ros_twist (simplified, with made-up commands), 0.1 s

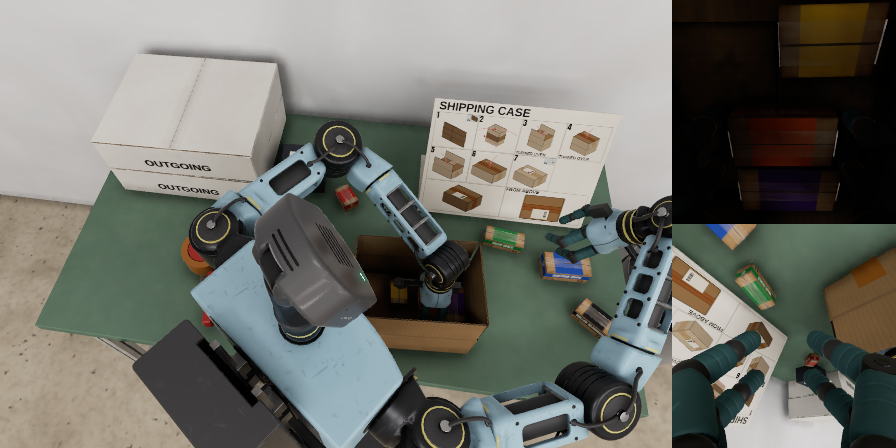R 565 -201 245, -1 53 -85, -100 -1 0, 35, tips 19 -26 131, 19 26 131, -19 25 131, -19 -25 131. L 351 -71 33, 0 0 -100, 77 63 0, 88, tips 19 52 131, 19 -52 131, -19 -53 131, -19 52 132. Base. Camera -57 -200 1062, 35 37 -86, 70 -72 -2

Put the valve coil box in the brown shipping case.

right_twist: {linear: {x: 0.000, y: 0.000, z: 0.000}, angular: {x: 0.00, y: 0.00, z: 0.00}}
right_gripper: {position: 0.035}
right_thumb: {thumb_x: 0.000, thumb_y: 0.000, thumb_z: 0.000}
right_index: {index_x: 0.000, index_y: 0.000, index_z: 0.000}
right_middle: {middle_x: 0.000, middle_y: 0.000, middle_z: 0.000}
right_ring: {ring_x: 0.000, ring_y: 0.000, ring_z: 0.000}
left_twist: {linear: {x: -0.004, y: 0.003, z: 0.133}, angular: {x: 0.00, y: 0.00, z: 0.00}}
left_gripper: {position: 0.087}
left_thumb: {thumb_x: 0.000, thumb_y: 0.000, thumb_z: 0.000}
left_index: {index_x: 0.000, index_y: 0.000, index_z: 0.000}
left_middle: {middle_x: 0.000, middle_y: 0.000, middle_z: 0.000}
left_ring: {ring_x: 0.000, ring_y: 0.000, ring_z: 0.000}
cmd_vel: {linear: {x: 0.000, y: 0.000}, angular: {z: 0.00}}
